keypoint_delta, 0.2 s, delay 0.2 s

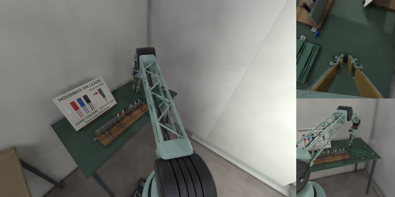R -138 788 1087, -13 96 -23, -88 0 48, 19. Camera 820, 0 64 76, 100 0 0

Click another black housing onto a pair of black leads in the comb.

R499505499486501511519501492
